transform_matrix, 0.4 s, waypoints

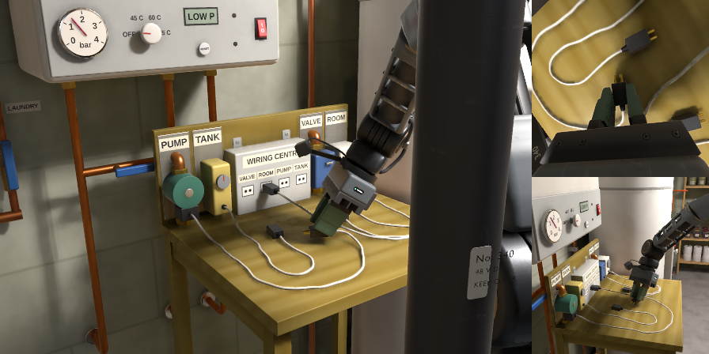R 488 68 34, 7 53 -84, 99 -13 0, 20. Camera -315 355 383, 93 -21 -30, -23 -97 -3
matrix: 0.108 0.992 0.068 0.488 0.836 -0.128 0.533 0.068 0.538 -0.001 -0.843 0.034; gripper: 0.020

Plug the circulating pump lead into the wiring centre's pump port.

matrix: 0.400 0.880 0.256 0.522 0.744 -0.475 0.470 0.067 0.535 0.003 -0.845 0.084; gripper: 0.000
